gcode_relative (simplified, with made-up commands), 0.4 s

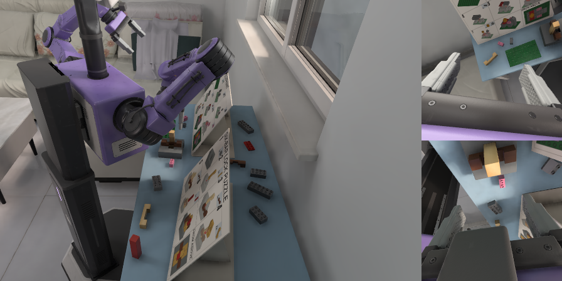R 269 -82 153, -25 -24 -94, 70 -71 -1, 94. L 315 206 398, 57 -38 -73, -81 -40 -42, 94. Base. Camera -283 -897 822, 56 57 -60, 75 -66 7

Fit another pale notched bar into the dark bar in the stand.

M100 (base) -92.6 3.5 -4.5
